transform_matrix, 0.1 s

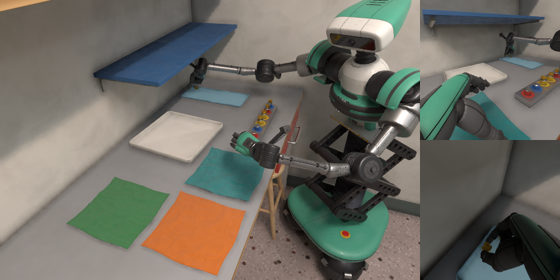R 585 -740 47, 40 -24 -88, -51 -86 0, 6, tips 16 33 124, 16 63 125, 7 45 64, -10 42 58, -21 41 52. L 581 34 115, -40 -54 -74, -45 82 -35, 96, tips 15 12 123, 21 -106 124, 4 -106 125, -12 -107 122, -28 -104 102. Base. Camera 1016 835 760, -27 -78 -56, -93 35 -5
right matrix: 0.759 -0.511 0.404 0.585 -0.452 -0.860 -0.238 -0.740 0.469 -0.002 -0.883 0.047; gripper: 0.006; thumb: 0.016 0.033 0.124; index: 0.016 0.063 0.125; middle: 0.007 0.045 0.064; ring: -0.010 0.042 0.058; little: -0.021 0.041 0.052
left matrix: -0.795 -0.453 -0.404 0.581 -0.194 0.821 -0.538 0.034 0.575 -0.349 -0.740 0.115; gripper: 0.096; thumb: 0.015 0.012 0.123; index: 0.021 -0.106 0.124; middle: 0.004 -0.106 0.125; ring: -0.012 -0.107 0.122; little: -0.028 -0.104 0.102
base: 0.000 0.000 0.000

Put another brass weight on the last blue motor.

right matrix: 0.759 -0.511 0.403 0.585 -0.452 -0.860 -0.239 -0.740 0.469 -0.001 -0.883 0.047; gripper: 0.000; thumb: 0.016 0.039 0.123; index: 0.016 0.056 0.124; middle: 0.007 0.044 0.065; ring: -0.010 0.042 0.057
base: 0.000 0.001 -0.002
